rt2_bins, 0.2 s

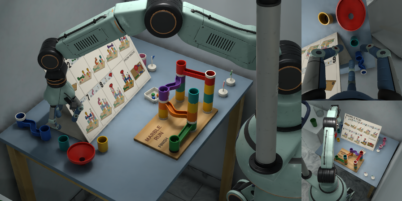R 524 365 133, -1 0 -100, 71 70 -1, 48, tips 0 -32 146, 27 16 146, -27 16 146. Base. Camera -413 1120 1202, 47 -60 -65, -80 -61 -1

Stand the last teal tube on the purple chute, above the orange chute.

0 133 134 105 128 128 129 169 128 128 128 128 128 128 128 128 128 128 128 128
